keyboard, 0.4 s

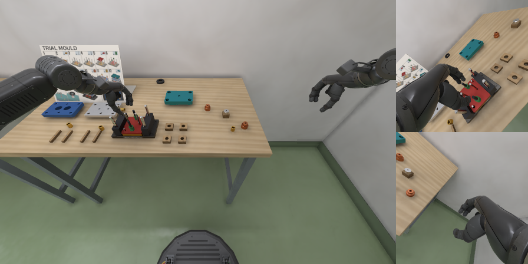R 438 322 431, 0 100 0, 0 0 100, 43, tips 15 18 124, 23 75 125, 6 75 125, -10 40 66, -21 39 60. L -294 364 463, 7 100 3, -32 5 -95, 42, tips 15 -18 125, 23 -76 126, 7 -75 125, -10 -40 66, -22 -39 60. Base. Head 0 46. Camera 527, 0 74 67, 100 0 0

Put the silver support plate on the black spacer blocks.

L> f5
